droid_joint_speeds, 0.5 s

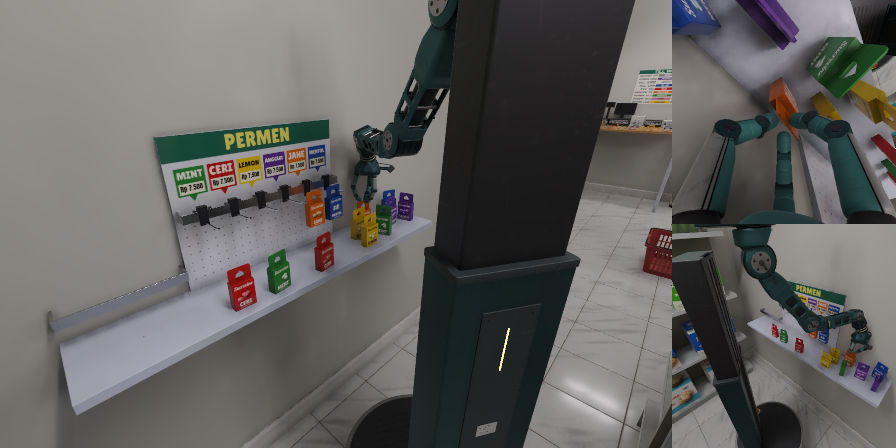R joints -6 30 62 -21 -66 -132, 586 32 119, -6 12 -99, -79 60 12, 17, tips 0 -17 152, 15 8 153, -15 8 153. Torso joints 843. Base. Camera -556 385 508, 90 -19 -38, -21 -98 -3

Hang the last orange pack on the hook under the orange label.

[0.00, 0.00, -0.03, 0.00, 0.02, 0.01, 1.00, 0.000, 0.019, 0.000, -0.016, -0.009, -0.001, 0.016, -0.009, -0.001, 0.000, 0.000, 0.000, 0.000]
